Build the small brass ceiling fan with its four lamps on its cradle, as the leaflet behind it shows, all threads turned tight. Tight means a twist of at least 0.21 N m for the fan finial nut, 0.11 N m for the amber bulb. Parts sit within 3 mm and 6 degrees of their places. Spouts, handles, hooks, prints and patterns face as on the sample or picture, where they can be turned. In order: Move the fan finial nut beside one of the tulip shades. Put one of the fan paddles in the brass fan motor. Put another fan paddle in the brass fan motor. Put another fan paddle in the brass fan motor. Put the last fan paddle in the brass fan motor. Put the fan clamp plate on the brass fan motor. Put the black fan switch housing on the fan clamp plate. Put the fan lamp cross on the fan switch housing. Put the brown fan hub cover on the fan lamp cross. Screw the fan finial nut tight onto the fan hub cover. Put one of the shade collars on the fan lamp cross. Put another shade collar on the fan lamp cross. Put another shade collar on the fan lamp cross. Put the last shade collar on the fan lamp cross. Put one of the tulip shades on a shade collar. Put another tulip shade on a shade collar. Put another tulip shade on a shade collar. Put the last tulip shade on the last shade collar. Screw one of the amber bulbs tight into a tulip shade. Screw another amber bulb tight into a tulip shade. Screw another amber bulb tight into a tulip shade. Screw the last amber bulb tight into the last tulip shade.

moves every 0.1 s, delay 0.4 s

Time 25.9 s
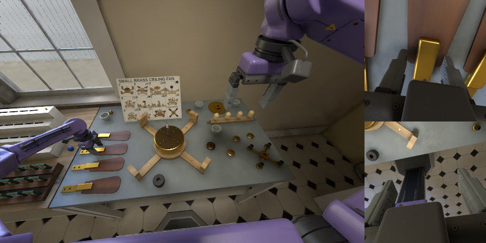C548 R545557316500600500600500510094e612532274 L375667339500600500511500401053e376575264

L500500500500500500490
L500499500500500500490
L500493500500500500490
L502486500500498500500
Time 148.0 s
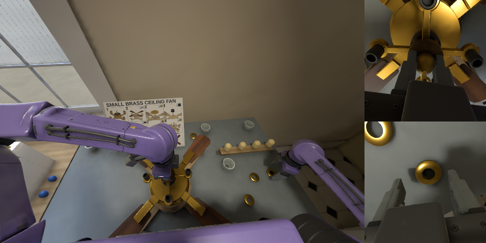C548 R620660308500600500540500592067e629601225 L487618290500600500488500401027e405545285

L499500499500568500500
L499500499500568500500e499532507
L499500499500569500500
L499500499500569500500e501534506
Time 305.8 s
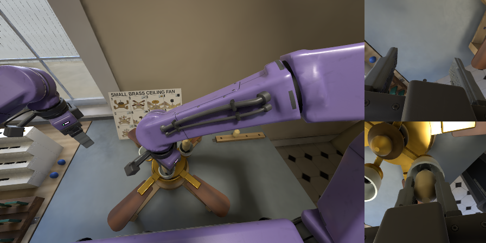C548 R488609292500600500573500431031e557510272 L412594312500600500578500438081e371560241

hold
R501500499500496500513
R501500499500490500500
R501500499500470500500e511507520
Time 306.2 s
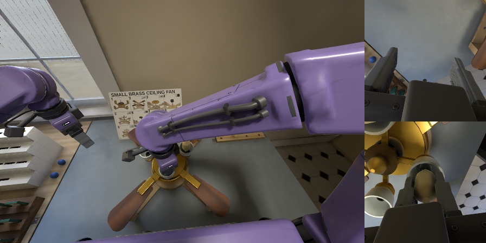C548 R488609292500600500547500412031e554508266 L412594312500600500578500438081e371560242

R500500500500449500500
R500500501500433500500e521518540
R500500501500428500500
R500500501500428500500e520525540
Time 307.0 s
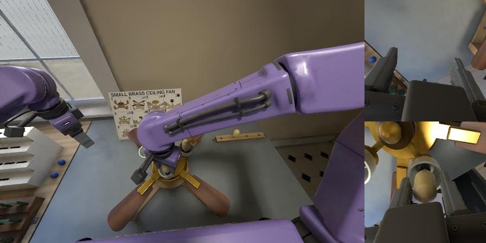C548 R488609292500600500598500478044e560513279 L411594312500600500578500438081e371560241

R500500501501428500500
R500500500501427500500e508536528
R500500500500427500500
R500501500500428500500e504537523
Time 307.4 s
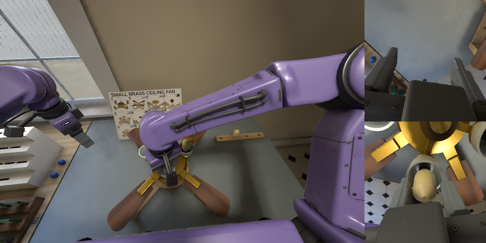C548 R488609292500600500579500562044e566523292 L411594312500600500578500438081e371560242

R500501501500428499500e503537521
R500500500500428499500
R500500500500428500500e500536516
R500500499500428500500e498536514
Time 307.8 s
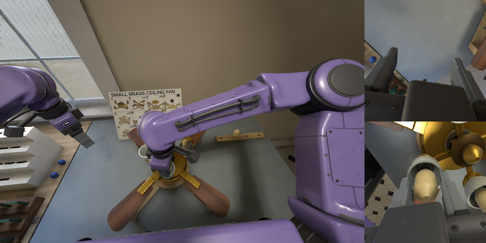C548 R488609292500600500501500600044e569535302 L411594312500600500578500438081e371560242

R500501499500428500500
R500500500501427500500e496537511
R500500500500427500500
R500500500500427500500e494539508
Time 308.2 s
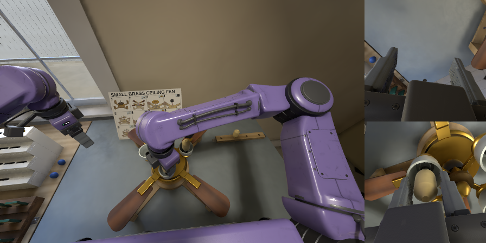C548 R488609292500600500431500573044e570547309 L411594312500600500578500438081e371560242

R500500499500428500500
R500500499500428500500e491538504
R500500499500428500500
R500501500500428500500e490539501
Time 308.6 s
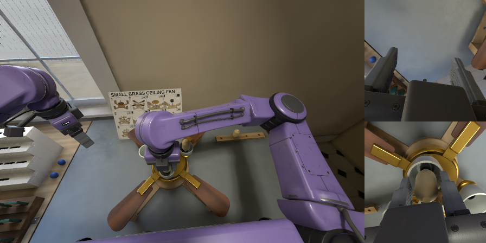C548 R488609292500600500402500481044e569561313 L411594312500600500578500438081e371560242

R500500500500431500500
R500501500500445500500e494519499
R500500500500464500480
R500500500500482500500
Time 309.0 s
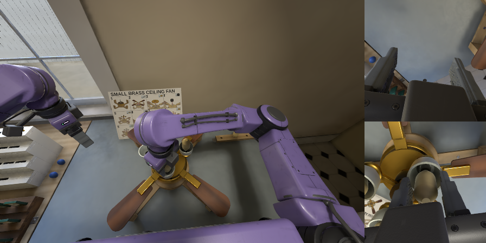C548 R488608292500600500452500412044e566573314 L412593312500600500578500438081e371559242

hold
hold
hold
R500500500500501500492
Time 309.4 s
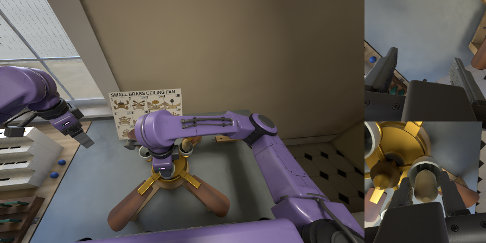C548 R488609292500600500513500401032e564582314 L411595312500600500578500438081e371560242

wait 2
R500500500500523500500
R500501500500546500500
R500501500500564500500e511469501
R500501500500568500500
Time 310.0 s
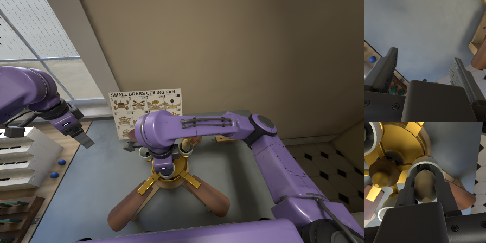C548 R488609292500600500516500401031e564582314 L411595312500600500578500438081e371560242

R500501500500568499500e508466498
R500501500500568499500
R500501500500568499500e505466495
R501501500500568500500
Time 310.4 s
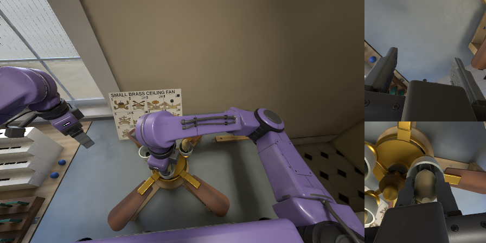C548 R488610292499600500463500407031e566577315 L411595312500600500578500438081e370560242

R501501500500568500500e504467492
R501501501499568500500
R501500501499568500500e502465488
R501500500499568500500e500465487
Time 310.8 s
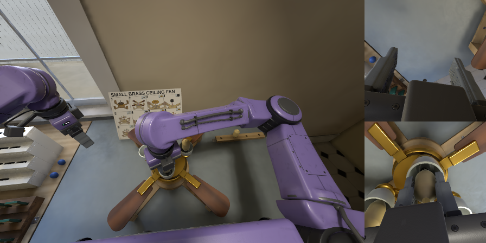C548 R488609292499600500406500465031e568564313 L411594312500600500578500438081e371560242

R501500500500568499500
R501500500500568499500e497466484
R501500500500568499500
R502500500500568499500e496468481
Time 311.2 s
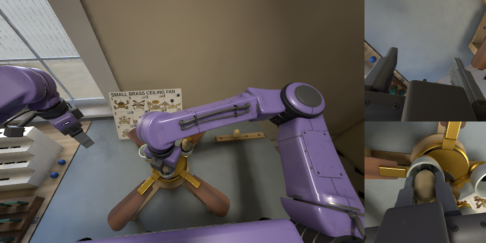C548 R488609292499600500411499546031e570551310 L412594312500600500578500438081e371560242

R502500500500568499500
R502500500500568499500e493467477
R502500500500568500500
R502500499500568500500e490469473
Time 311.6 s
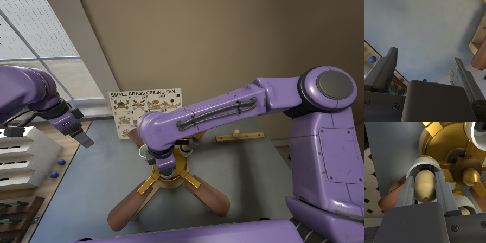C548 R488609292499600500474500597031e570539305 L412594312500600500578500438081e371560242

R501500499500568500500
R501500499500568500500e486472469
R501500499499568500500
R501500499499566500500
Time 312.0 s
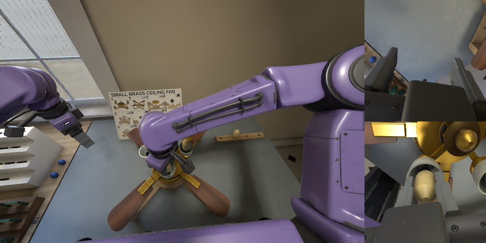C548 R488609292499600500554500584031e568528297 L412594312500600500578500438081e371560242

R501500499500557500500e484480469
R501500499500547499500
R501500499500540499500
R501500499500537500500e489491481
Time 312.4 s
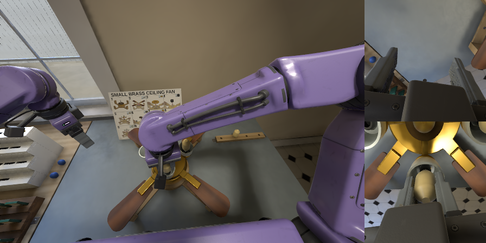C548 R488609292499600500599501517031e563518286 L412594312500600500578500438081e371560242

R501500499500536500500e494495489
R501500499500536500500e494497491
R500500499500537500500
R501500500500500500500
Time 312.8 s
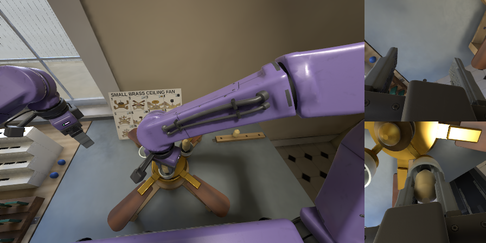C548 R488609292500600500591500459031e558511276 L412594312500600500578500438081e371560242

hold
hold
hold
hold
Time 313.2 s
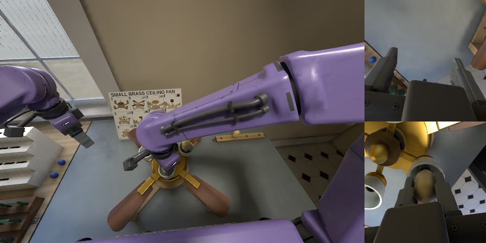C548 R488609292500600500566500425031e556509271 L411594312500600500578500438081e371560241

R501500500500500500500
R501500500500504500500
R501500499500510500500
R501500499500515499500
R501500499500517499500
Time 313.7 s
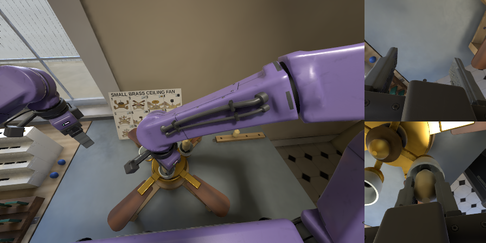C548 R488609292499600500576500435031e557510273 L412594312500600500578500438081e371560242

R501500499500517500500
R501500499500516500500
R501500500500512500500
hold
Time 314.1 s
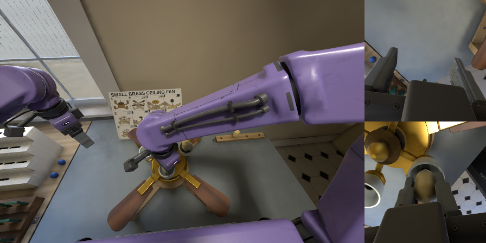C548 R488609292500600500570500429031e556509271 L412594312500600500578500438081e371560242

hold
hold
R501500500500500500522
hold
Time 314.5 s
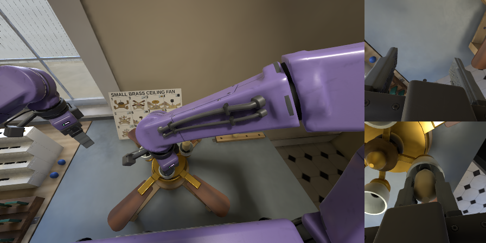C548 R488609292500600500556500417031e554508267 L412594312500600500578500438081e371560242

hold
hold
hold
hold
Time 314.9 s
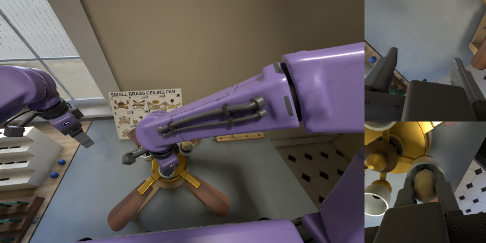C548 R488609292500600500555500416047e554508267 L412594312500600500578500438081e371560242

R500496500
R501490500e506499499
R501479500e511497497
R501467500e516496494
R506462504500494500500e524498500
R515466510500484500500e535504513
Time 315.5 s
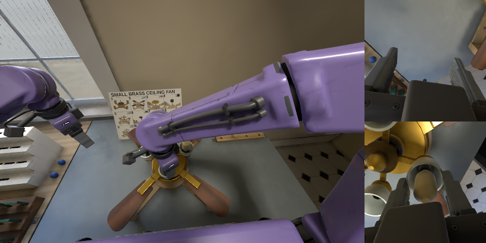C548 R488609292500600500555500416053e554508267 L412594312500600500578500438081e371560242

R528476520500472499500e544511525
R539488529500461499500e550518530
R547496535500453500500e554524530
R550500537500449500500e555529528
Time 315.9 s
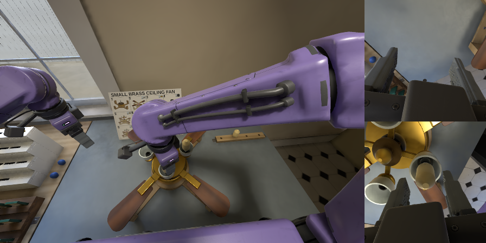C548 R488600292500600500556500417053e559507266 L412594312500600500578500438081e371560242

R551501537500448500500e554533525
R550502537501447499500e551537521
R550507537501447499500e547538516
R551515538501447499500e542539512
